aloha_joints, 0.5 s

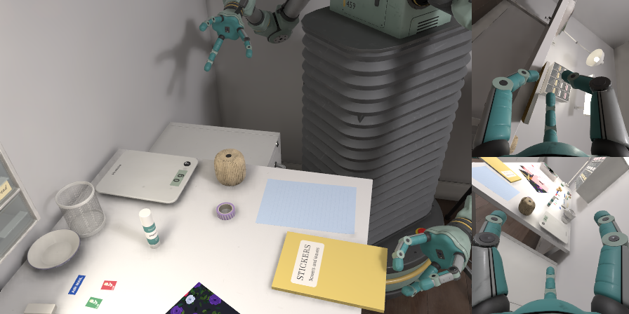R joints 2 40 9 139 -125 69 -129, 431 -187 326, 65 71 -27, 76 -64 13, 142, tips 0 -82 147, 71 41 147, -71 41 147. L joints 29 75 -98 95 -45 -91 63, 422 537 132, 99 17 1, -15 85 50, 43, tips 0 29 147, 25 -15 146, -26 -14 147. Torso joints 290. Camera 872 837 811, -32 -72 -61, -88 47 -9
[0.499, 1.313, -1.716, 1.660, -0.784, -1.582, 1.103, 0.30, 0.000, 0.029, 0.147, 0.025, -0.015, 0.146, -0.026, -0.014, 0.147, 0.035, 0.692, 0.154, 2.428, -2.190, 1.212, -2.259, 1.00, 0.000, -0.082, 0.147, 0.071, 0.041, 0.147, -0.071, 0.041, 0.147, 0.290]

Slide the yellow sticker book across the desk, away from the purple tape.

[0.553, 1.238, -1.684, 1.693, -0.735, -1.531, 0.953, 0.30, 0.000, 0.029, 0.147, 0.026, -0.015, 0.146, -0.026, -0.014, 0.146, 0.035, 0.692, 0.154, 2.428, -2.190, 1.212, -2.259, 1.00, 0.000, -0.082, 0.147, 0.071, 0.041, 0.147, -0.071, 0.041, 0.147, 0.290]
